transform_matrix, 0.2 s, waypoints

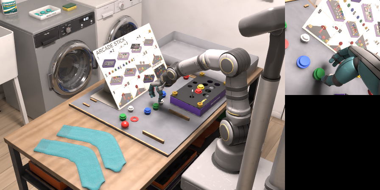R 494 -91 74, 0 0 -100, 97 -25 0, 37, tips 13 15 105, 18 64 105, 3 64 105. Base. Camera -305 1063 1023, 50 -66 -55, -79 -61 1
matrix: 0.253 0.967 0.001 0.494 0.967 -0.253 -0.003 -0.091 -0.003 0.002 -1.000 0.074; gripper: 0.037; thumb: 0.013 0.015 0.105; index: 0.018 0.064 0.105; middle: 0.003 0.064 0.105
base: 0.000 0.000 0.000

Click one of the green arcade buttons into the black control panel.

matrix: 0.254 0.967 0.001 0.493 0.967 -0.254 -0.003 -0.091 -0.003 0.002 -1.000 0.053; middle: 0.004 0.064 0.105
